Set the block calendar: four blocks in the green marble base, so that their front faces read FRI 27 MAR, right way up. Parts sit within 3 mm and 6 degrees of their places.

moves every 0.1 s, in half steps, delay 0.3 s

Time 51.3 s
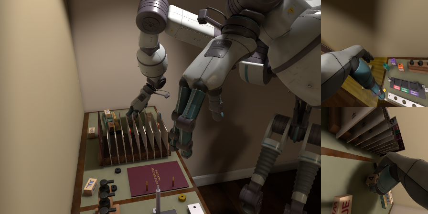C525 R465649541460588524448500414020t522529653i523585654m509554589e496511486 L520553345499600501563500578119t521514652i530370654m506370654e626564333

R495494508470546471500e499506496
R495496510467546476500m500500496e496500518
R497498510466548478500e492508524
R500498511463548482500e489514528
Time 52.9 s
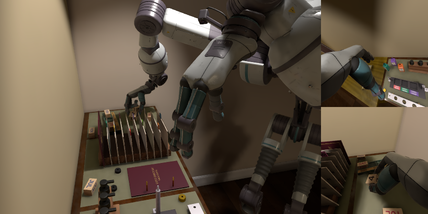C525 R467644544487581443403501523020t521529653i523585654m509555578e493516503 L520553345499600501563500578119t521514652i530370654m506370654e626565333

R510530503470540518500e503530588
R508540504476532515500
R505542502486518509500
R502534499493508505500
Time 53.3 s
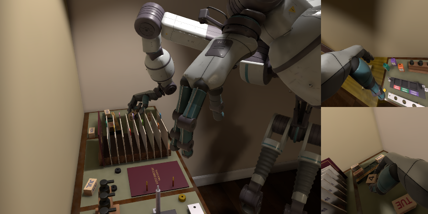C525 R468645545459562433415500553020t521529653i523585654m509555578e492521516 L520553345499600501563500578119t521514652i530370654m506370654e626564333

R499520498
hold
hold
hold
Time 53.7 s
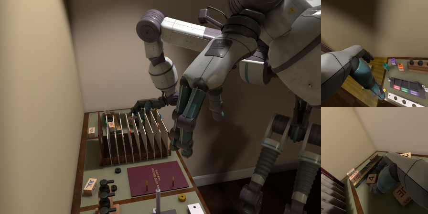C525 R468653545444550434424501565020t521529653i523585654m509555578e493528531 L520553345499600501563500577119t521514652i530370654m506370654e626564333

R500502500t501506499i501494499
Rt500502500i500498500
Rt500499500i500501500
hold
Rt500499500i500501500
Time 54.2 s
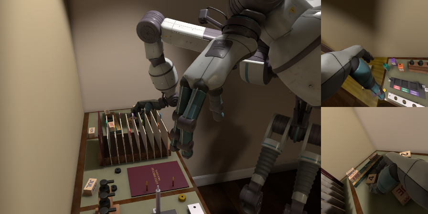C525 R468653545444550434424501565021t522529653i523585654m509555578e493528532 L520553345499600501563500578119t521514652i530370654m506370654e626564333

R500500500t500499500i500501500
Rt500497500i500503500
Rt500494500i499506500m500499504
Ri499506500m500499507
Rm500501509
Rm500500508
Rm500500507
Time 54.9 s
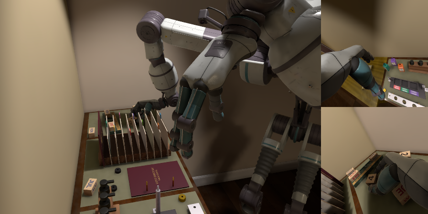C525 R468653545444550434424501565027t522525653i523589654m509555579e493529532 L520553345499600501563500578119t521514652i530370654m506370654e626564333

hold
Rm500500503
hold
hold
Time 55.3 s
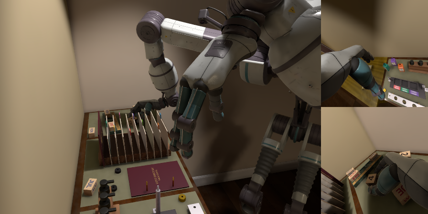C525 R468653545444550434424501565032t522522653i522593654m509554590e493529532 L520553345499600501563500578119t521514652i530370654m506370654e626564333

R500478500t500497500i500504500
R500458500502496499500t500495500i500506500
R497448497509482495500
R494456496514468491500
R490468495519456489500
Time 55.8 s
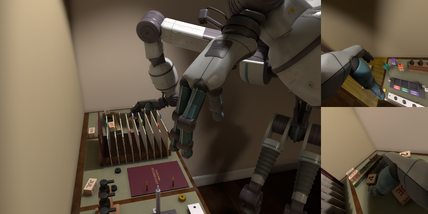C525 R468652545444550434424501565033t522521653i522594654m509554593e493528531 L520553345499600501563500578119t521514652i530370654m506370654e626564333

R490482495523450487500
R488490496527446488500e489516431
R489494493529446491500e490520433
R491496493528446496500e491524441
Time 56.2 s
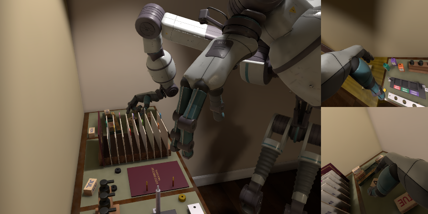C525 R468643544460559430413501550040t522517653i522599654m509554593e493521518 L521553345499600501563500578119t521514652i530370654m506370654e626564333

R492498490526446497500
R492498490528446500500
R491498488529446502500
R494500489527448505500
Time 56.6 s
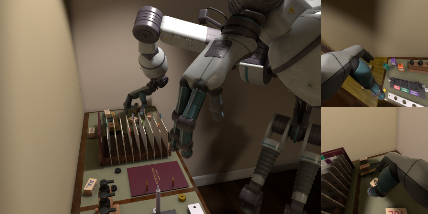C525 R467643544491574433401500514040t522517653i522599654m509554593e490525505 L520553345499600501563500578119t521514652i530370654m506370654e626565333

R494500489526448507500
R495500493525446510500
R493500494523444511500
R495502498519448512500
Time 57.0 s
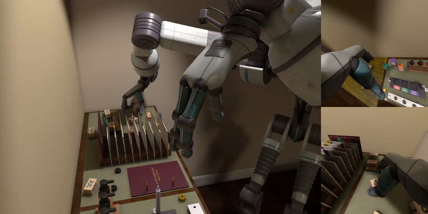C525 R467643542513586451403501476040t522517653i522599654m509554593e490530494 L520553345499600501563500578119t521514652i530370654m506370654e626564333

R496502500515452511500
R498500501511460511500
R498500501507470508500
R498500501504484505500
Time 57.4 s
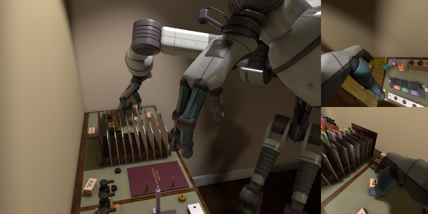C525 R466643542521594472419501441040t522517653i522599654m509554593e489535486 L520553345499600501563500578119t521514652i530370654m506370654e626564333

hold
hold
R501506502500500500500t500504500i500498500
R500512500t500507500i500495500
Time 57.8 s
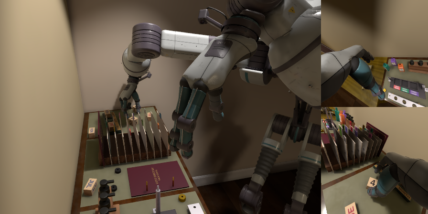C525 R465643543520596483434500425040t522517653i522599654m509554593e489537483 L520553345499600501563500578119t521514652i530370654m506370654e626564333

R500520500
R500522500t500504500i500495500
R501522502t500504500i500496500
R500522500i500496500
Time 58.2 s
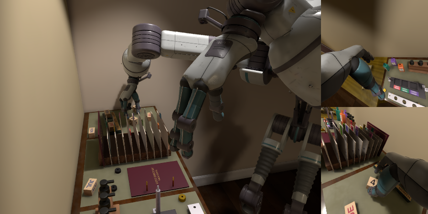C525 R465644543520597483434500425035t522520653i522597654m509554593e489538483 L520553345499600501563500578119t521514652i530370654m506370654e626564333

R500520500t500504500i500496500
R500518500t500504500i500496500
R500514500t500504500i501496500
R500512500t500504500i501496500
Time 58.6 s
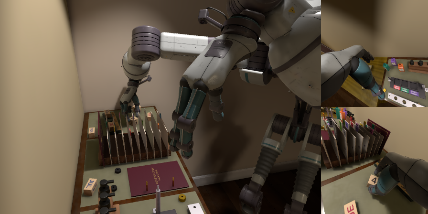C525 R465649543520596483434500425027t522526653i522592654m509554593e489540485 L520553345499600501563500578119t521514652i530370654m506370654e626564333

Rt500505500i501496500
R500502500t500501500i500499500
Rt500504499i500496499m500500498
Rt500508498i500493499m500499496
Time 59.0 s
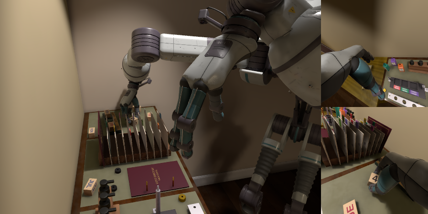C525 R465652543520596483434500425021t522529654i523587655m509554593e488542486 L520553345499600501563500578119t521514652i530370654m506370654e626564333

R498498501
R491478499500504500500t500508498i501492498m500500496
R478458498500510500500i501491498m500500496
R450448497500524500500m500500496
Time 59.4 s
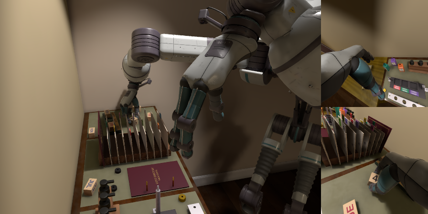C525 R465652543520596483434500425019t522531653i522587655m509554590e488542486 L520553345499600501563500578119t521514652i530370654m506370654e626564333

R423450495500538500500i501492499m500500496
R405460493500548500500
R400472488501550502500t501508499m500500496
R408494483501546502500
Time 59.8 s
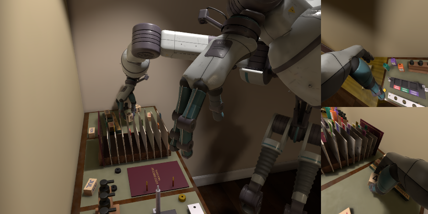C525 R458644543518596481426500433019t521531653i522586654m509554585e489537484 L520553345499600501563500578119t521514652i530370654m506370654e626564333

R425512477499540503500m500501497
R453530483501526502500e500516483
R478536491501512504500
R495528498m500501499
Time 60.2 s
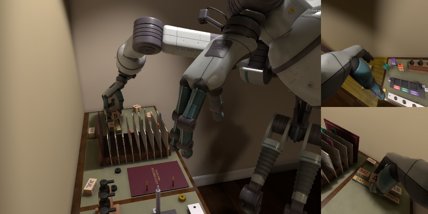C525 R439640540511596476408501460019t521531653i522586655m509554581e491532481 L520553345499600501563500578119t521514652i530370654m506370654e626564333

R500512500501502502500
hold
hold
R499504498
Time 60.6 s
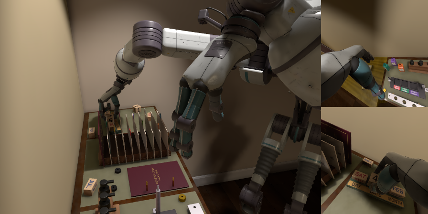C525 R434646538508597475405500468020t521531653i522586655m509556579e491535479 L520553345499600501563500578119t521514652i530370654m506370654e626564333

R499508498
R500512500500502500500
R500514500
R500512500
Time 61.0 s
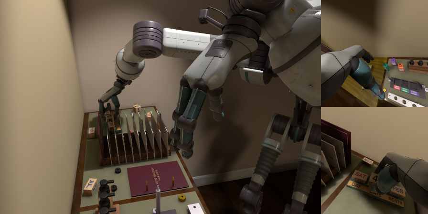C525 R434646538508597475405499468020t521531653i522586655m509556579e491535479 L520553345499600501563500578119t521514652i530370654m506370654e626564333

R500506500
R500502500
hold
hold
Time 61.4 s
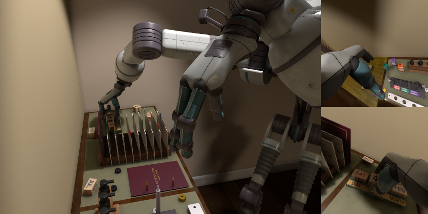C525 R434649538508597475405499469020t521531653i522586655m509556579e490536479 L520553345499600501563500578119t521514652i530370654m506370654e626564333

Rt501504499i501496499
Rt500499500i500499500
Ri500501500
hold
Rt500499500i500501500
Ri500501500
Rt500494500i499505500m500500501
Rt500493500i499507500m500499506
Ri499505500m500498509
Rm500498509
Rm500500507
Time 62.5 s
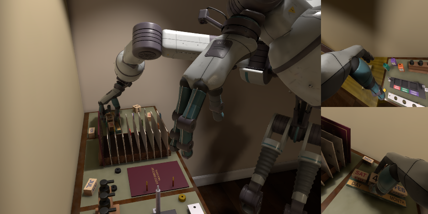C525 R434649538508597475405499469027t521526653i522591655m509556580e490536479 L520553345499600501563500578119t521514652i530370654m506370654e626564333

Rm500501505
hold
hold
R501478502t500497500i500502500
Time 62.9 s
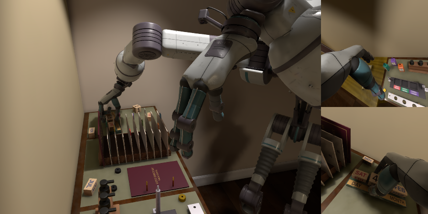C525 R434649538508597475405499469032t521522653i521594655m509554591e490536479 L520553345499600501563500578119t521514652i530370654m506370654e626564333

R501456504500504500500t500495500i500505500
R511446511500520500500i500504500
R518456521502538499500
R526472529500552500500
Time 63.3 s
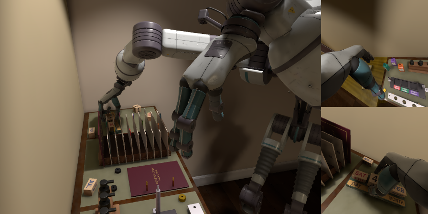C525 R434646538507597475405499469034t521521653i521595655m509555593e490536479 L520553345499600501563500578119t521514652i530370654m506370654e626564333

R530488534500560500500
R531498537500564500500
R531502537501564497500
R530504536501564497500
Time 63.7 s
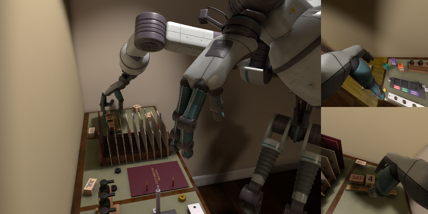C525 R438638543500597474400499497039t521517653i521599655m509555593e493528475 L521553345499600501563500578119t521514652i530370654m506370654e626564333

R530504534502564499500
R529506532502564499500
R530506534502564499500
R528506534502562499500
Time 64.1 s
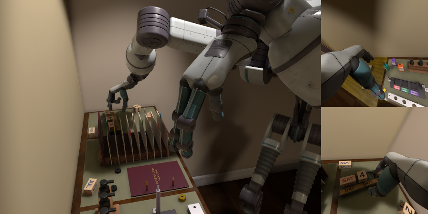C525 R444639550489596476409500541039t521517653i521599655m509555593e496523469 L520553345499600501563500578119t521514652i530370654m506370654e626564333

R528506534502564499500
R527504533502564499500
R529504532501564497500
R530506534501564497500e510472503
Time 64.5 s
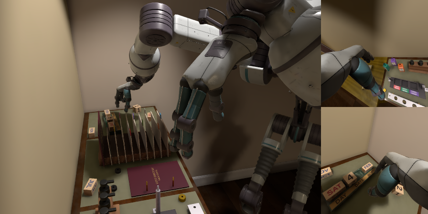C525 R450640558480596483436500577039t521517653i521599655m509555593e499520463 L520553345499600501563500578119t521514652i530370654m506370654e626564333

R526506535501564497500e506468521
R526506535503564497500e503456544
R523504534501564497500
R523504534502564499500
